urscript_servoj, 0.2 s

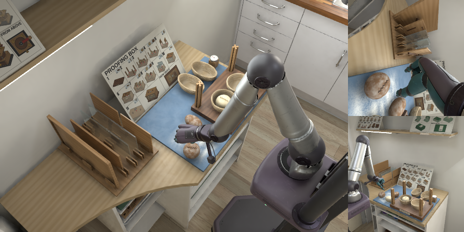R joints -18 36 5 130 16 -34 -52, 481 136 111, 38 -33 -86, 70 72 3, 41, tips 15 6 127, 16 81 129, 7 44 66, -10 41 59, -21 40 53. Torso joints 812. Base. Camera 37 675 1283, 39 -42 -82, -74 -67 -1
servoj([-0.3066, 0.6229, 0.0947, 2.2622, 0.2726, -0.5964, -0.9085])
rq_move(145)
set_thumb([0.015, 0.006, 0.127])
set_index([0.016, 0.081, 0.129])
set_middle([0.007, 0.044, 0.066])
set_ring([-0.010, 0.041, 0.059])
set_little([-0.021, 0.040, 0.053])
set_torso([0.812])
set_base([0.000, 0.000, 0.0000])

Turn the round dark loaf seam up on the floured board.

servoj([0.0819, 0.6076, 0.3506, 2.2309, -0.0625, -0.3177, -0.6317])
set_index([0.016, 0.085, 0.128])
set_middle([0.007, 0.044, 0.064])
set_ring([-0.010, 0.041, 0.057])
set_little([-0.021, 0.041, 0.052])
